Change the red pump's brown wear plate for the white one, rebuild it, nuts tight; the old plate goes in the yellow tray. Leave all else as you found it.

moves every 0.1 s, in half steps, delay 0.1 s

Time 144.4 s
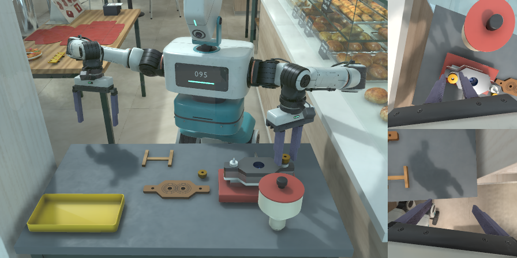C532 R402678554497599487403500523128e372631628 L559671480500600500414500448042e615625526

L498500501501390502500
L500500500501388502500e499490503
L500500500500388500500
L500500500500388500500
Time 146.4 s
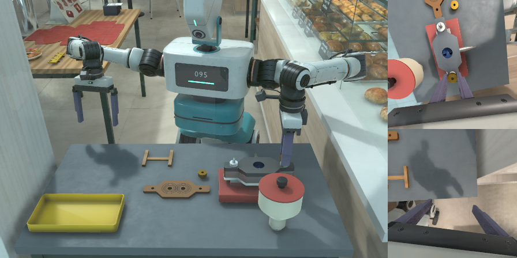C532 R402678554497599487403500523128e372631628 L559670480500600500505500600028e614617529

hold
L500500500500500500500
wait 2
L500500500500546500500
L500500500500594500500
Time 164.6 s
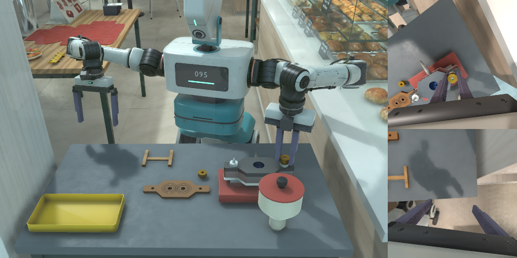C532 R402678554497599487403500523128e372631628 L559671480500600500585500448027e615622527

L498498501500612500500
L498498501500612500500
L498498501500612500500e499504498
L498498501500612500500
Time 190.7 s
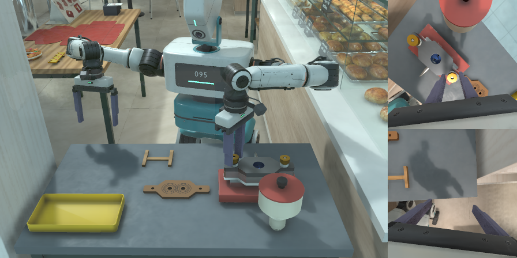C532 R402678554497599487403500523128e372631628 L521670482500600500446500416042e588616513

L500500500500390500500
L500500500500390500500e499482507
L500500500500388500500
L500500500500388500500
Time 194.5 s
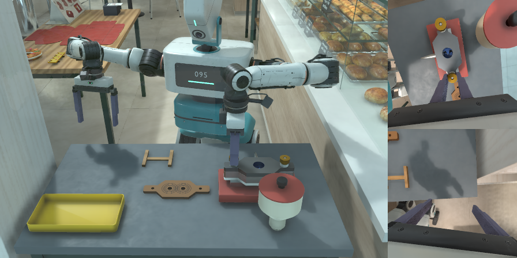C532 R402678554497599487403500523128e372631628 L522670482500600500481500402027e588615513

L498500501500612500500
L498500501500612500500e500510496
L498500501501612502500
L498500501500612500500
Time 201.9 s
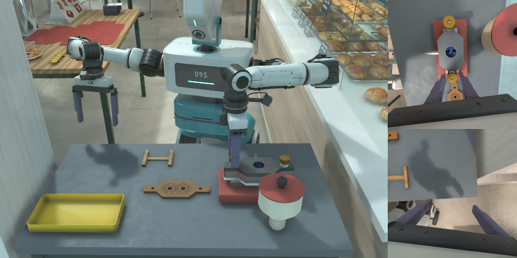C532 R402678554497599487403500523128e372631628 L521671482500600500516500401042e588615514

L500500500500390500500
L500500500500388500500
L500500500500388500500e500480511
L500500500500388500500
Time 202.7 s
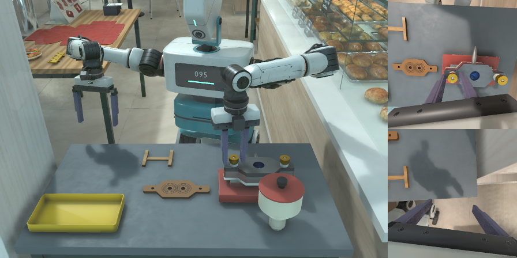C532 R402678554497599487403500523128e372631628 L521671482500600500597500526042e587607517

L500500500500388500474
L500500500500390500500
L500500500500396500500
L500500500500434500500e493482509
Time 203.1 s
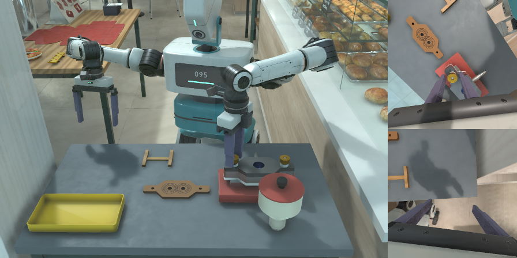C532 R402678554497599487403500523128e372631628 L521671482500600500536500593031e586602520

hold
hold
hold
hold
L500500500500500500500
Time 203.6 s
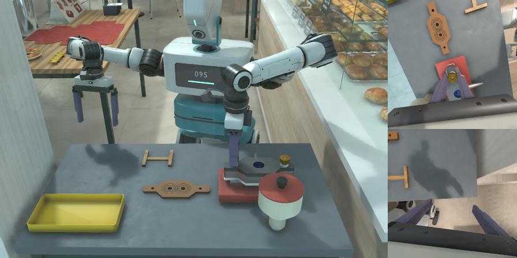C532 R402678554497599487403500523128e372631628 L521671482500600500518500598029e586601521

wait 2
L498500501500546500500
L498500501500592500500
L498500501500610500500
L500500500500612500500
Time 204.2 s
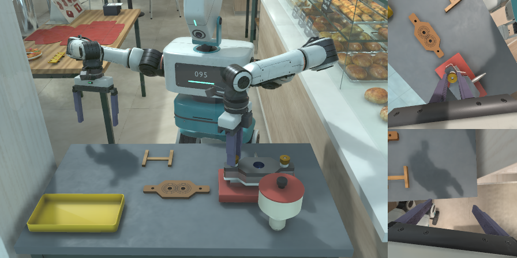C532 R402678554497599487403500523128e372631628 L521671482500600500558500582029e586603519

L500500500500612500500
L498500501500612500500e503514492
L498500501500612500500
L498500501500612500500
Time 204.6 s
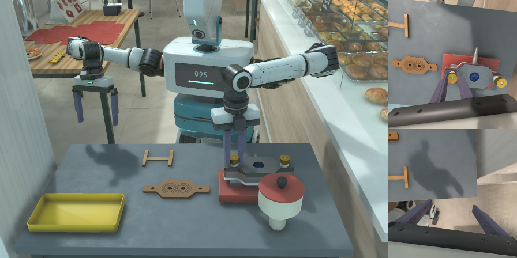C532 R402678554497599487403500523128e372631628 L521671482500600500599500511029e588607517

L500500500500612500500
L500500500500612500500
L500500500500610500500e502512495
L498500501500610500500
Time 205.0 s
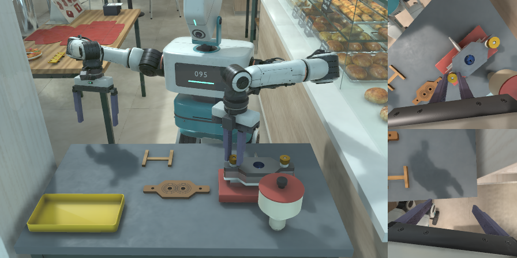C532 R402678554497599487403500523128e372631628 L521671482500600500575500434029e588612515

L498500501500612500500
L500500500500612500500
L500500500500612500500e500512496
L500500500500612500500
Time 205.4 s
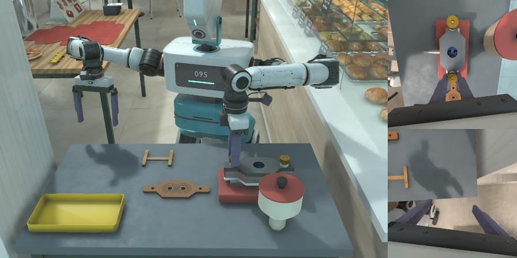C532 R402678554497599487403500523128e372631628 L521671482500600500501500400029e588615513

L500500500500612500500
L500500500500610500500
L500500500500610500500e501510497
L500500500500612500500
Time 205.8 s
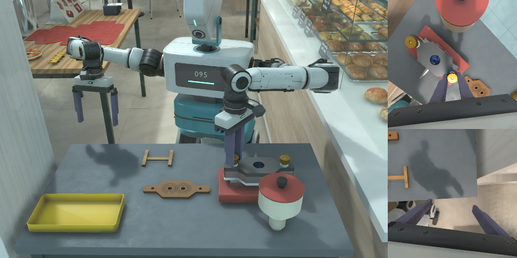C532 R402678554497599487403500523128e372631628 L521671482500600500427500432029e588618512

L500500500500612500500
L500500500500612500513
L500500500500612500500e501508497
L500500500500596500500
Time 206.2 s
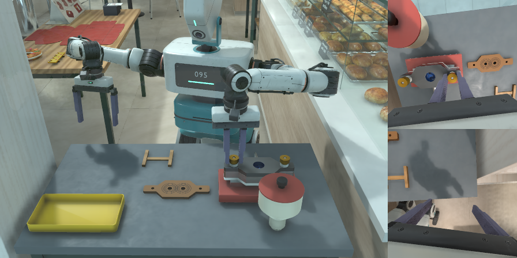C532 R402678554497599487403500523128e372631628 L521671482500600500400500509031e588621511

L500500500500518500500
L500500500500436500500
L500500500500396500500
L498500501500388500500e502486506
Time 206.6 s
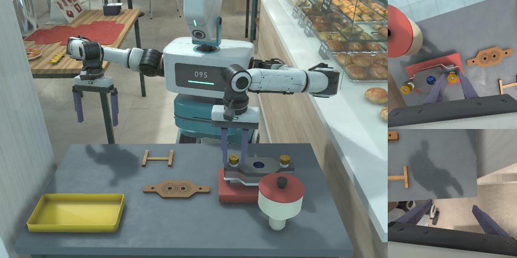C532 R402678554497599487403500523128e372631628 L521671482500600500400500494042e588621511

L498500501500388500500
L500500500500388500500
L500500500501388502500e503486507
L500500500501390502500
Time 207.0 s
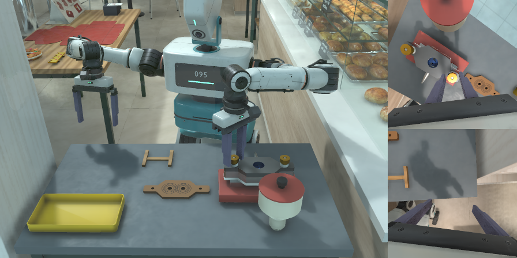C532 R402678554497599487403500523128e372631628 L521671482500600500430500429042e588619512

L500500500500390500500
L500500500500388500500
L500500500500388500500e501482508
L500500500500388500500
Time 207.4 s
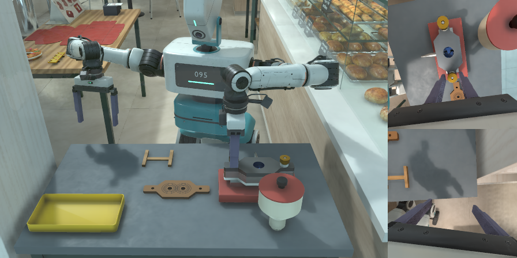C532 R402678554497599487403500523128e372631628 L521671482500600500506500400042e588616513

L500498500500388500500
L500500500500390500500
L500500500500390500500e499480509
L500500500500388500500
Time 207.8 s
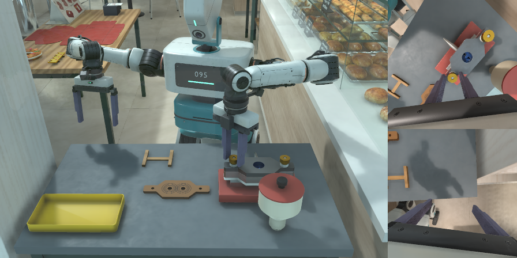C532 R402678554497599487403500523128e372631628 L521671482500600500578500437042e588612515

L500500500500388500500
L500500500500390500500
L500500500500390500500e496478510
L500500500500388500500
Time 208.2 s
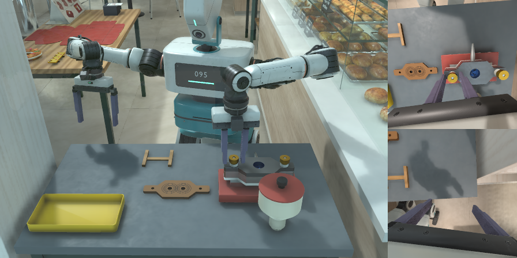C532 R402678554497599487403500523128e372631628 L521671482500600500599500516042e588609516

L500500500500388500500
L500500500500390500474
L500500500500390500500
L500498500500396500500e493476514
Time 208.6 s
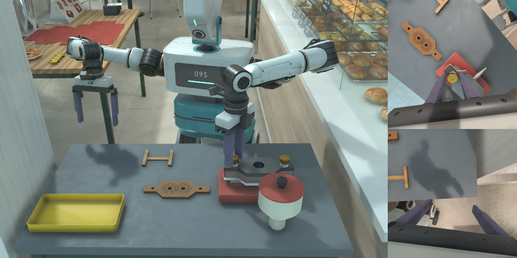C532 R402678554497599487403500523128e372631628 L521671482500600500555500584042e587604519

L500500500500434500500
L500500500500476500500
hold
hold
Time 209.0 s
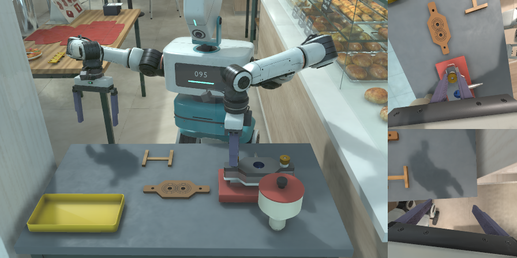C532 R402678554497599487403500523128e372631628 L521671482500600500517500598027e586601520

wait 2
L500500500500546500500
L500500500500590500500
L500500500500606500500
L500500500500606500500
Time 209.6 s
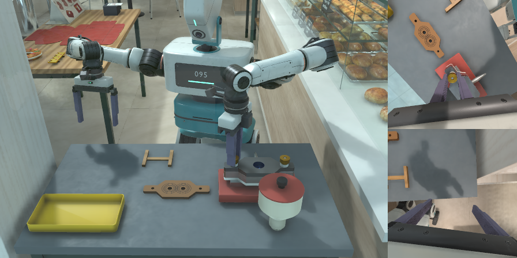C532 R402678554497599487403500523128e372631628 L521671482500600500557500582027e587603519

L500500500500606500500e503516492
L500500500500606500500
L500500500500608500500
L500500500500608500500
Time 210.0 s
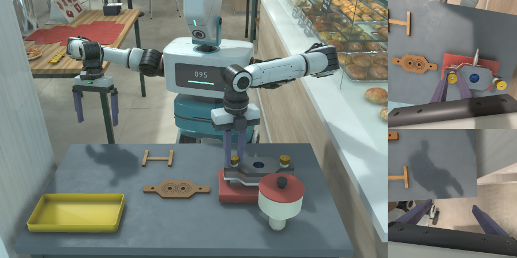C532 R402678554497599487403500523128e372631628 L521671482500600500599500517027e588607517

L500500500500606500500e501512493
L500500500500606500500
L500500500498608501500
L498500501498608501500
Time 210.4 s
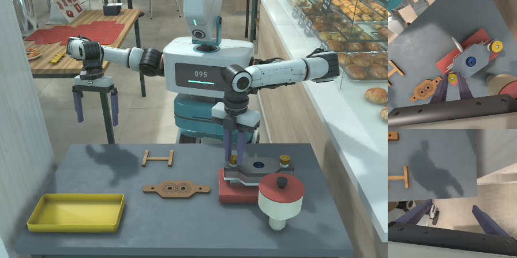C532 R402678554497599487403500523128e372631628 L521671482500600500580500440027e588611515

L498500501500606500500
L498500501500606500500e500510496
L498500501500608500500
L498500501500608500500
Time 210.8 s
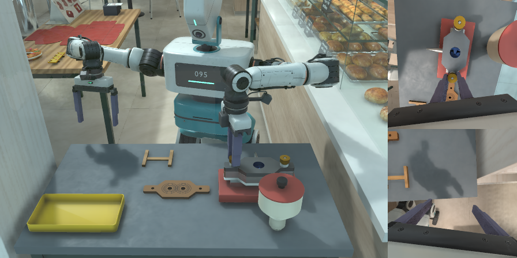C532 R402678554497599487403500523128e372631628 L521671482500600500513500401027e589614514

L498500501500606500500
L498500501500606500500e501510497
L498500501500608500500
L498500501500600500500
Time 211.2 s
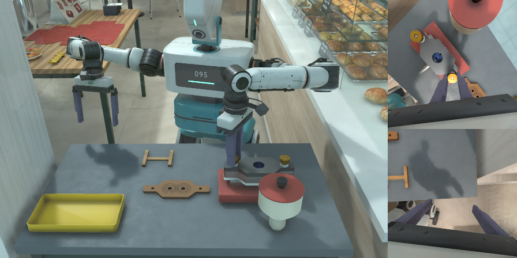C532 R402678554497599487403500523128e372631628 L521671482500600500430500428027e588618512

L498500501500562500500
L498500501500524500500
hold
hold
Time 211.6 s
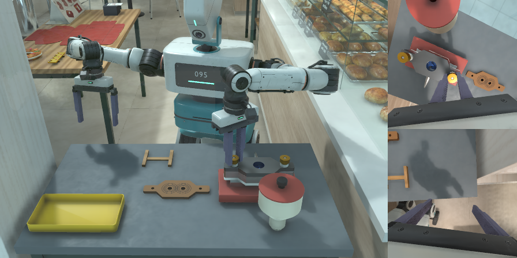C532 R402678554497599487403500523128e372631628 L521671482500600500414500449027e588619512

L498500501500540500500
L498500501500576500500
L498500501500588500500e502506499
L498500501501584502500
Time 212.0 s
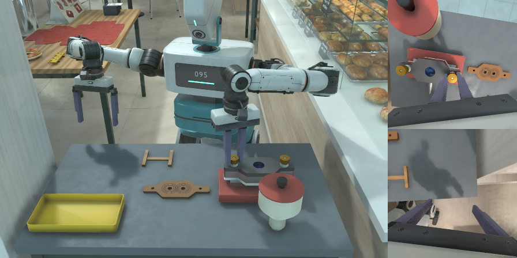C532 R402678554497599487403500523128e372631628 L521671482500600500402500481027e588620511

L500500500500556500500
L500500500500524500500
hold
hold
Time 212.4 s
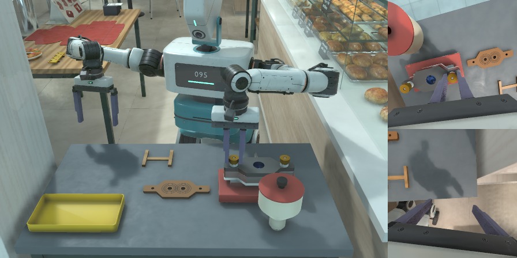C532 R402678554497599487403500523128e372631628 L521671482500600500401500513029e588621511

L500500500500502500513
hold
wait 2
L500498500
hold
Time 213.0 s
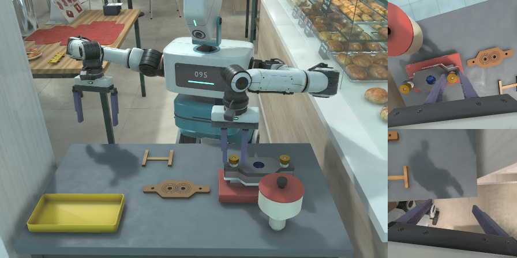C532 R402678554497599487403500523128e372631628 L521671482500600500401500513042e588621511

hold
hold
L500478500
L501454497498498501540
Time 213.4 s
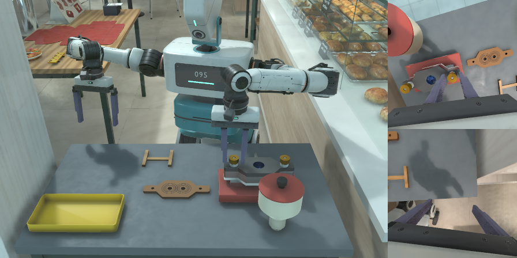C532 R402678554497599487403500523128e372631628 L521671482500600500401500514042e588621511

L504450488490490502540
L510460477484480502540
L514474471481474501540
L515486468478472500540
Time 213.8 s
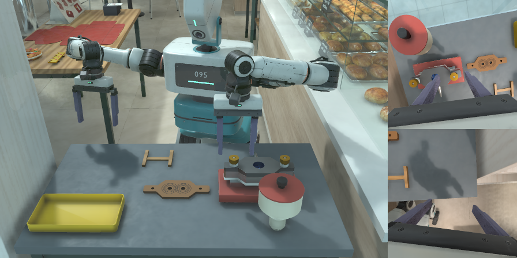C532 R402678554497599487403500523128e372631628 L523661478499600492400499503089e588617513

L514492466478472498531
L516492465477472496500
L517492467477472496500e503484507
L518492469477472496500
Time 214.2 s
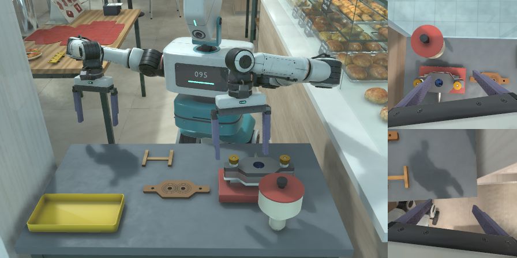C532 R402678554497599487403500523128e372631628 L526659471505597476402500482127e590615514

L518492469478472494500
L518492469477472492500
L518490469479472491500
L520490470479472491500
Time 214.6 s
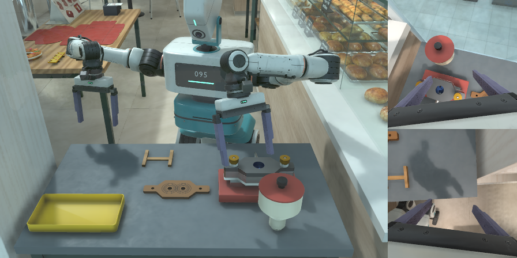C532 R402678554497599487403500523128e372631628 L531657463518590461409500459127e588612515

L520490470480472489500e476478503
L520490470480472489500e471468508
L519490473482474488500e467466509
L520494475485476489500e468472506
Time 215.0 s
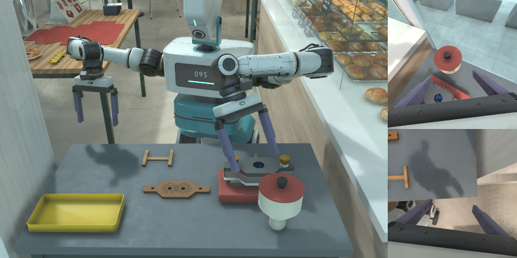C532 R402678554497599487403500523128e372631628 L535655458532583454418500443127e584608515

L522506474488482492500e479488502
L523516476491488493500
L517520482
L508514488
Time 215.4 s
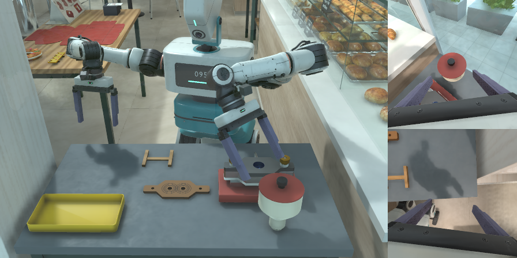C532 R402678554497599487403500523128e372631628 L539657453543577452426500433127e579605516

L505508496
hold
L500502500
hold
hold
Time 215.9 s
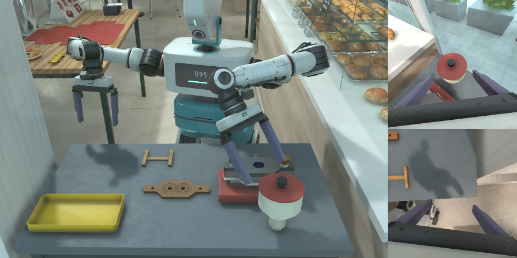C532 R402678554497599487403500523128e372631628 L540658452543577452426500433127e579606515

hold
hold
L510516487
L519534477
L528550469
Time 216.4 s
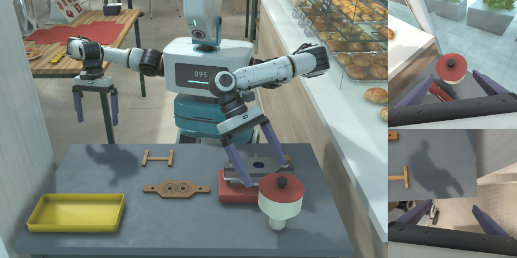C532 R402678554497599487403500523128e372631628 L542661450543576452426500433127e580607515

L530556466
L530554466
L526548468
L521536477
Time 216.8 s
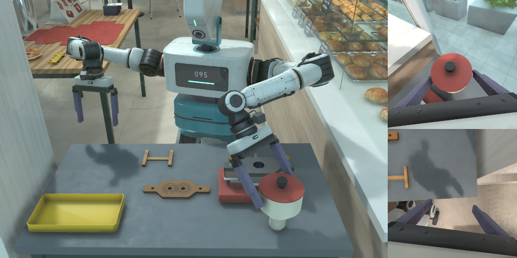C532 R402678554497599487403500523128e372631628 L548672443543577452426500433127e583612513

L512522487
L505508496
hold
L500500500
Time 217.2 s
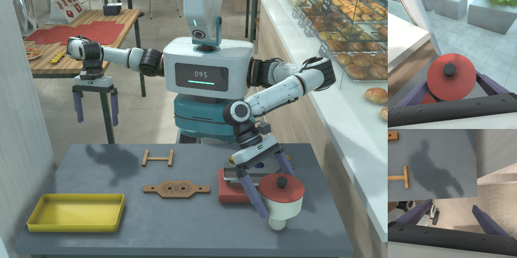C532 R402678554497599487403500523128e372631628 L550676440543577452426500433127e584615512

L500500500500498500494
hold
L499500498500500500500
hold
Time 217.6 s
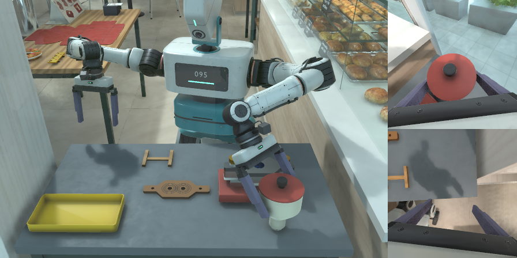C532 R402678554497599487403500523128e372631628 L550676440543577453426500432127e584615512

L500500500500500500494
hold
L500500500500500500494
hold
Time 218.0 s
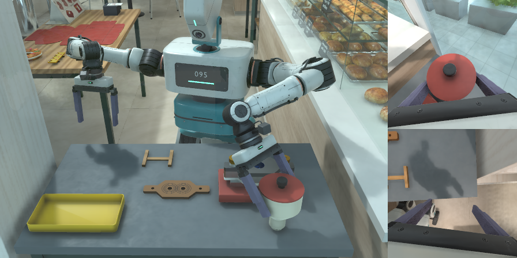C532 R402678554497599487403500523128e372631628 L550676440543577452426500432112e584615512

L500500500500500500494
hold
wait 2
L500476500
L501446502
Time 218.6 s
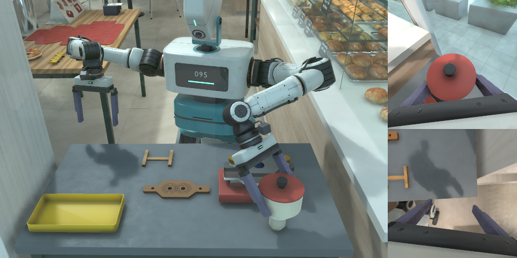C532 R402678554497599487403500523128e372631628 L550676440543577452426500432111e584615512

L496420517
L492412538
L486418562
L484430582
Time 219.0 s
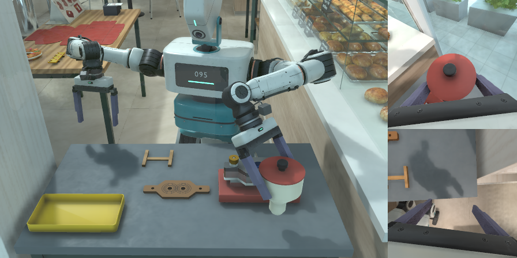C532 R402678554497599487403500523128e372631628 L549662444543577452426500433111e585610515

L481442592e508448536
L480448594e500432548
L481456596e495432552
L483470591e493440552
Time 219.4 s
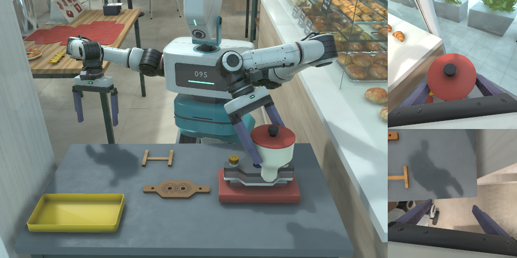C532 R402678554497599487403500523128e372631628 L545648463543576452426499433111e586598522

L487494570e495462536
L490512549e496484517
L495520526
L497518508
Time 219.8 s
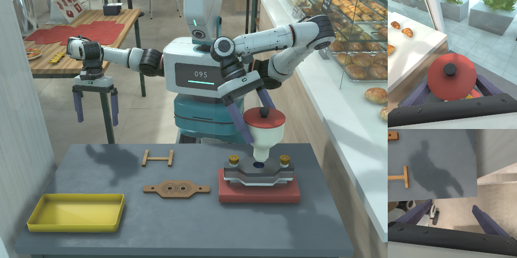C532 R402678554497599487403500523128e372631628 L542647479543576452426500433111e585590530

hold
L500504500
hold
L500500500
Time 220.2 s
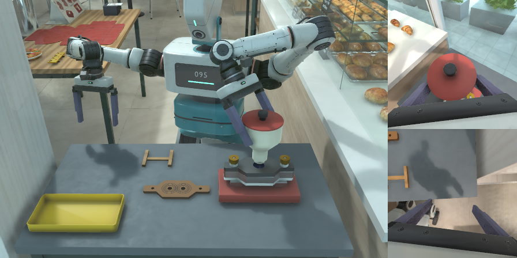C532 R402678554497599487403500523128e372631628 L542649479543577453426500433111e585590530

hold
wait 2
L500506500
L498512501
L498516501
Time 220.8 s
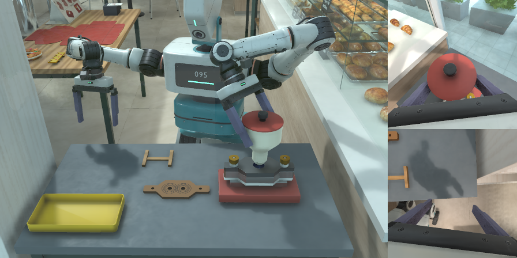C532 R402678554497599487403500523128e372631628 L542650479543577453426500433111e585591529

L500514500
L500512500
L500508500
hold
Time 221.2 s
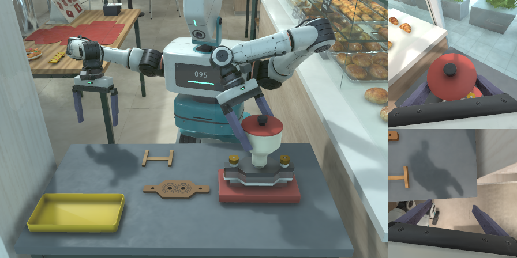C532 R402678554497599487403500523128e372631628 L542653479543577453426500432111e585592528

hold
hold
L500508500500500500490
L500516500500500500516
L500512500
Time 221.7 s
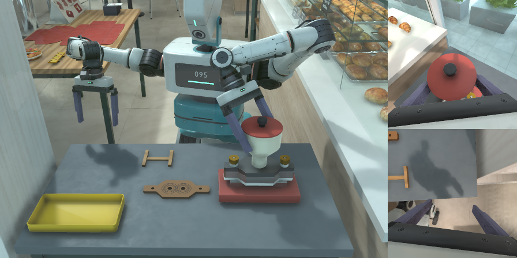C532 R402678554497599487403500523128e372631628 L542654479543577453426500433111e585592528

hold
hold
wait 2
L499498503
L490484513
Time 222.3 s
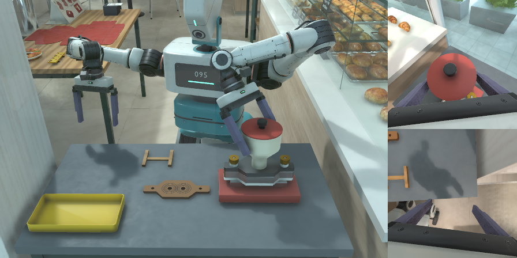C532 R402678554497599487403500523128e372631628 L542655479543577453426500433127e585592528

L479464523
L467442535
L461428542e466462529
L463422541e465454542
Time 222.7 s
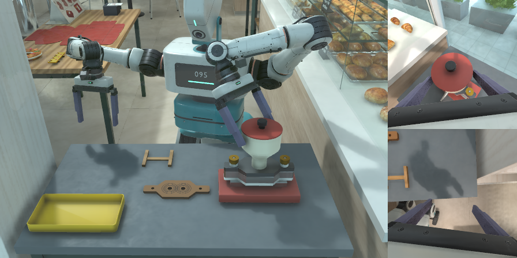C532 R402678554497599487403500523128e372631628 L537646485543577452426500433127e580587532

L470424534e470456549
L481436523e478470537
L488448513e485482521
L492466507
